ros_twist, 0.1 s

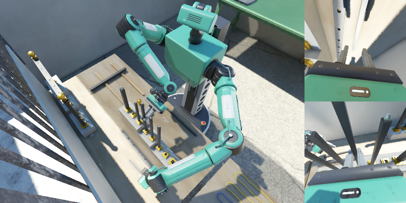R 563 132 279, 87 0 -50, 0 -100 0, 12. L 732 309 88, 5 -50 -86, 100 9 0, 40. Base. Camera 805 517 1121, -34 -43 -84, -76 65 -3

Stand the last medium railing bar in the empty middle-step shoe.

right_twist: {linear: {x: 0.002, y: 0.000, z: -0.025}, angular: {x: 0.00, y: -0.03, z: 0.00}}
right_gripper: {position: 0.000}
left_twist: {linear: {x: 0.000, y: 0.000, z: 0.000}, angular: {x: 0.00, y: 0.00, z: 0.00}}
left_gripper: {position: 0.040}
cmd_vel: {linear: {x: 0.000, y: 0.000}, angular: {z: 0.00}}
